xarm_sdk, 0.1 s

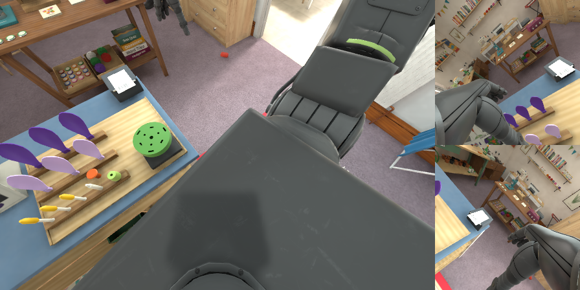R 478 -311 330, 0 0 -100, 100 0 0, 81, tips 13 -10 103, 18 89 104, 3 90 105, -11 90 102, -24 88 86. L 539 90 377, 0 0 -100, -100 0 0, 81, tips 13 10 103, 18 -89 104, 3 -90 105, -11 -90 102, -24 -88 86. Base. Head -49 66. Camera 94 -48 571, 27 -31 -91, -75 -66 0
right.set_servo_cartesian([478.1, -311.0, 330.2, -179.8, -0.1, 90.1])
right.set_gripper_position(850)
right.move_thumb(12.5, -10.4, 103.3)
right.move_index(17.8, 89.0, 104.3)
right.move_middle(3.3, 89.6, 105.3)
right.move_ring(-10.6, 89.9, 102.2)
right.move_little(-23.7, 87.8, 85.8)
left.set_servo_cartesian([538.8, 89.9, 377.4, 179.8, 0.0, -90.1])
left.set_gripper_position(850)
left.move_thumb(12.7, 10.3, 103.3)
left.move_index(17.7, -89.0, 104.3)
left.move_middle(3.3, -89.5, 105.2)
left.move_ring(-10.5, -90.1, 102.1)
left.move_little(-23.6, -87.9, 85.7)
base.move(0.0, 0.0, 0.0)
head.move(-48.7, 65.8)

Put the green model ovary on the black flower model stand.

right.set_servo_cartesian([476.2, -310.8, 331.3, -179.9, 0.0, 90.1])
left.set_servo_cartesian([536.8, 89.9, 378.5, 179.9, -0.1, -90.1])
base.move(-1.1, -24.5, 1.0)
